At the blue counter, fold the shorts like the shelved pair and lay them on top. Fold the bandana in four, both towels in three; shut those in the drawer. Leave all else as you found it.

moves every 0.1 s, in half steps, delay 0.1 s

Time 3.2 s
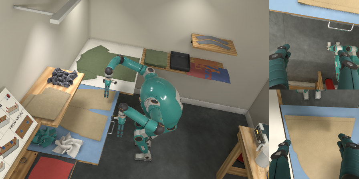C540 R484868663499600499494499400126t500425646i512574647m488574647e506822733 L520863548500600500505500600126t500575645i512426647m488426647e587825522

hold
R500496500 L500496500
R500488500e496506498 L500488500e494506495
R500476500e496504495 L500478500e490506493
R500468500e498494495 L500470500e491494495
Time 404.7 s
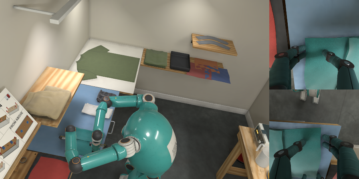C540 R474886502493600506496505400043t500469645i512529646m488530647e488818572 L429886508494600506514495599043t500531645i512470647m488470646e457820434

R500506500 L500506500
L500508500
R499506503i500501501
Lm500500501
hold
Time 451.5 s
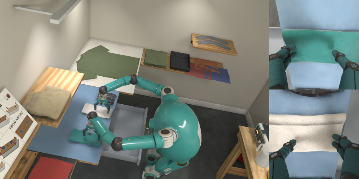C540 R476880611499600500599501486100t500441646i512558647m488558647e540817650 L464880534499600500401499513100t500559646i512442647m488442647e515822479

R490508501 L490508501
R490508499500500498500 L490508501500500498500
R490508499 L490510499
R492506501 L490508501
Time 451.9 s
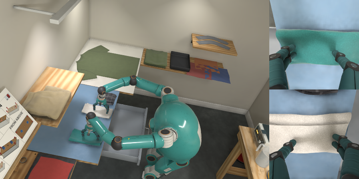C540 R474882612500600500599500486100t500441646i512558647m488558647e539818647 L462883535500600500401500513100t500559646i512442647m488442647e515823482

R494504501 L494504501
L496500501
hold
hold
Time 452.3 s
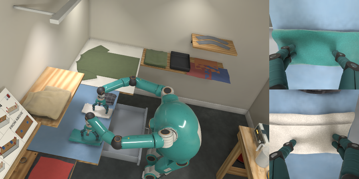C540 R473882612500600500599500486100t500441646i512558647m488558647e539818647 L461883535500600500401500513100t500559646i512442647m488442647e515823484

hold
R500500500 L500502500
R500502500
R500504500 L500504500
R500504500 L500504500
R500504500 L500504500
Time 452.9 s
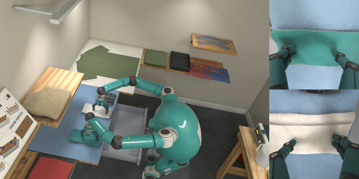C540 R473883612500600500599500486100t500441646i512558647m488558647e539819647 L461884535500600500401500513100t500559646i512442647m488442647e515824484

hold
R500504500 L500502500
L500504500
R500504500
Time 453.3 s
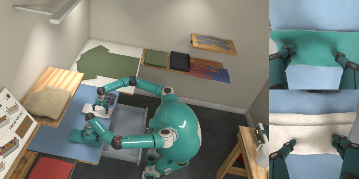C540 R473883612500600500599500486100t500441646i512558647m488558647e539819647 L461884535500600500401500513100t500559646i512442647m488442647e515824484

L500504500
hold
hold
Ri500501500
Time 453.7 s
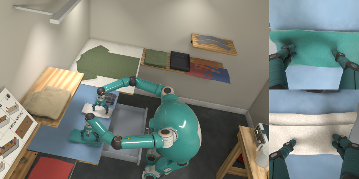C540 R473884612500600500599500486100t500441645i512558647m488558647e539819647 L461885535500600500401500513100t500559646i512442647m488442647e515824484

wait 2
R500502498
L502502502
R501502494 L504502501m500499499
R503502490m500501500 L505502503
R504502485 L507502505i500500499
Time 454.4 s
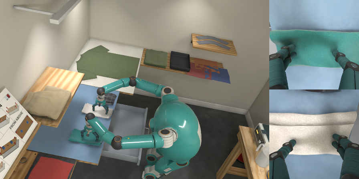C540 R473884611500600500599500486100t500441645i512558647m488558647e538819646 L461885535500600500401500513100t500559646i512442647m488443647e515824483

R505502481m500501499 L509502507
R507502477 L511502508m500499500
R508502475 L514502510
R508502471i500501499 L516502512
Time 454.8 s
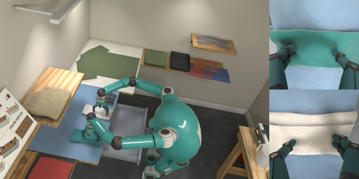C540 R474884607500600500599500486101t500440645i512558647m488558646e538819645 L463885536500600500401500513100t500559646i512442646m488442646e515824483

R507502467t500501500 L516502512i500499501
R509502464 L518502512
R511502466m500500501 L518502512i500500501
R511502466 L518502512m500499501
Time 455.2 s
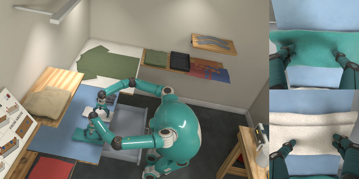C540 R476884601500600500599500486101t500441645i512559646m488559646e537820643 L467885539500600500401500513101t500559646i512442646m488442646e515825483

R509502464i500500501m500499501 L518502512
R509502466i500499501 L516502512
R510502468 L514504512
R508502473 L514504512
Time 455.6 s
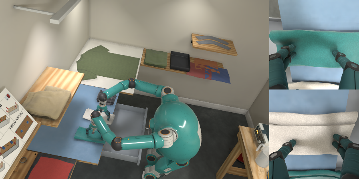C540 R478884594500600500599500486101t500441645i512559646m488559647e536820641 L470885542500600500401500513100t500559646i512442647m488442647e515825482

R506502475m500499500 L514502510
R505502479 L511502508
R505502481 L509502505
R504502485 L507504503
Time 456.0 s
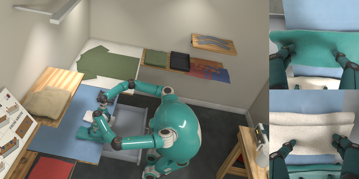C540 R480884589500600500599500486100t500441645i512558647m488558647e535820638 L473885544500600500401500513100t500559646i512442647m488442647e515825482

R503502492 L505502503m500499499
R501504496
hold
hold
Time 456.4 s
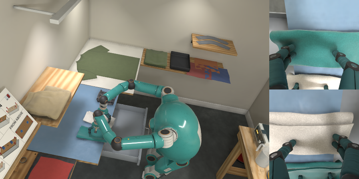C540 R480884587500600500599500486100t500441645i512558647m488558647e535821637 L474885544500600500401500513100t500559646i512442647m488442647e515825482

Rt500501501
Lt500500499i500500499
R500498500m500501500 L500498500
R500492500 L500492500
R500486500 L500486500
R500484500 L498484500t500500501
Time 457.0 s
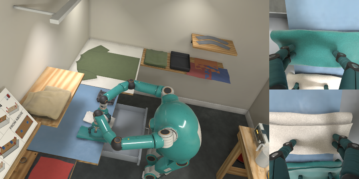C540 R480883586500600500599500486100t500441646i512558647m488558647e535820637 L474884545500600500401500513101t500559645i512442646m488442646e515825482

R500482500 L498482500i500500501m500500501
R500484500t500499499 L500482500
R500488500 L500486500m500501500
R500494500
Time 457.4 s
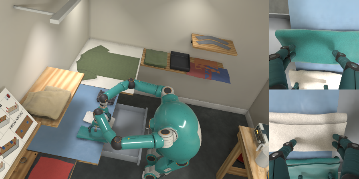C540 R480880586500600500599500486100t500442646i512558647m488558647e535819637 L474880545500600500401500513101t500559645i512442647m488441647e515823482

hold
hold
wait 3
R502502500 L502502500
hold
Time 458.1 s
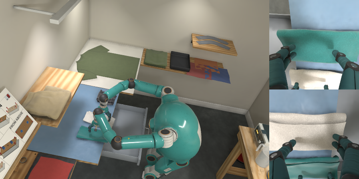C540 R481879586500600500599500486100t500441645i512558647m488558647e535818638 L474880545500600500401500513100t500559646i512442647m488442646e515823482

R500500500
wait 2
B495500500
B483500500
B468500501
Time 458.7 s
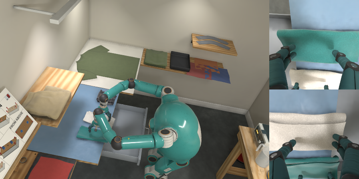C540 R481879586500600500599500486100t500441645i512558647m488558647e535818637 L475880545500600500401500513100t500559646i512442647m488442646e516823482

B456500501
B451500501
B456500501
B468500501
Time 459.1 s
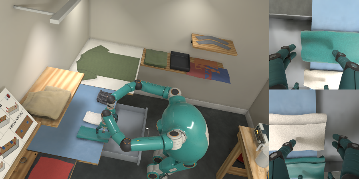C540 R498879583500600500599500486100t500441645i512558647m488558647e552818635 L492880542500600500401500513100t500560646i512442647m488442646e533823479

B485500500
hold
hold
hold
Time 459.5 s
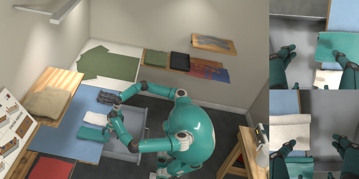C540 R507879582499600500599501486100t500441645i512558647m488558647e561818634 L501880540499600500401499513100t500559646i512442647m488442646e542823478

hold
hold
hold
hold
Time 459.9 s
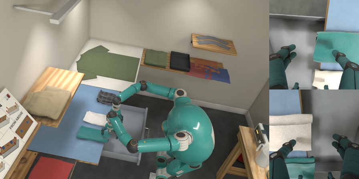C540 R506879582500600500599500486100t500441645i512558647m488558647e560818634 L500880540500600500401500513100t500559646i512442647m488442646e541823478

R502502500501500506500t500507500i500494500m500494500 L502502500501500506500t500493500i500506500m500507500
R508502501502500516500t500512500i500488500m500488500 L506502499502500514500t500488500i500511500m500513500
R512502502503500524500t500511500i500488500m500488500 L512502498503500524500i500511500m500513500
R514504500504500530500t500507500i500488500m500488500 L514504498504500530500t500493500i500511500m500513500
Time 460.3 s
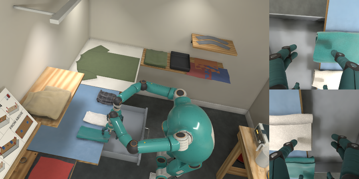C540 R507879582494600501599506487089t500447645i512553647m488553647e561818636 L501880540495600501401495513089t500554646i512447647m488448646e541823476

R516506500505500532500t500504500i500489500m500488500 L514506500505500532500t500496500i500511500m500505500
R516506500505500532500t500504500i500495500m500495500 L514506500505500532500t500496500i500505500m500505500
R516506500505500532500t500506500i500495500m500495500 L514504500505500532500t500494500i500505500m500505500
R516506500505500532500t500508500 L512506498505500532500t500492500i500504500
